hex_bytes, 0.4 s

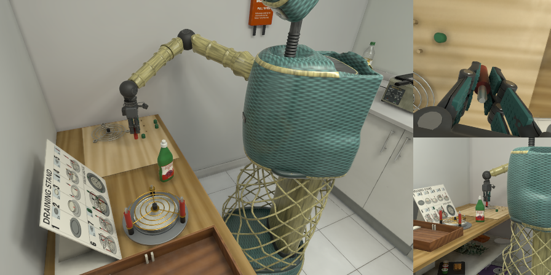R -373 705 1151, 0 100 1, 19 1 -98, 17. Base. Camera 845, 1 55 84, 100 -2 0

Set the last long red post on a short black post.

8BDCA77987FC8088ECFFF800800800
